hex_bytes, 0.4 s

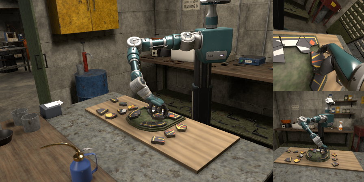R 92 562 1198, 0 100 0, 99 0 -11, 54, tips 15 14 124, 24 81 125, 6 85 125, -10 43 56, -22 42 51. Base. Camera 636, -2 32 95, 100 6 0

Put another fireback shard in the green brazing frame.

7F181F8228018037D297F800800800800800800800800800800800800800800800800800800
